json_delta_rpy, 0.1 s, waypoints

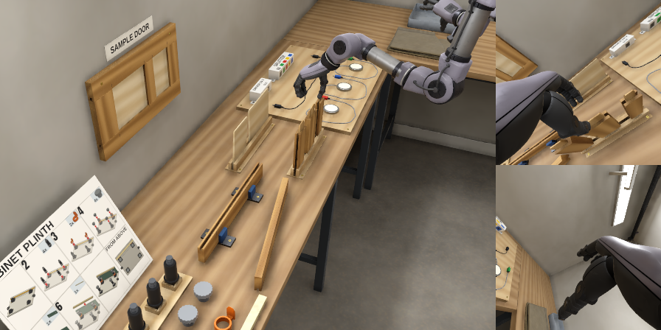R 391 -295 1224, 57 -59 -57, 76 12 64, 96, tips 15 -12 123, 26 105 124, 5 106 125, -16 106 122, -40 102 103. L 482 343 1113, -2 -1 -100, -96 -28 2, 40, tips 15 -19 125, 23 -74 126, 5 -74 125, -13 -75 122, -34 -75 109. Base. Camera -449 1676 2010, 54 -59 -60, -73 -68 1

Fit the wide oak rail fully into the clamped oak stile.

{"right": {"rotation": {"roll": 0.1, "pitch": 0.2, "yaw": -0.1}}, "left": {"position": {"x": -0.5, "y": -0.2, "z": 0.7}, "thumb": {"thumb_x": 0.1, "thumb_y": 0.0, "thumb_z": 0.0}, "index": {"index_x": 0.3, "index_y": -0.2, "index_z": 0.0}, "little": {"little_x": -0.4, "little_y": 0.4, "little_z": 0.0}}, "base": {"forward": 0.1, "left": -0.1, "turn_left": 0.0}}
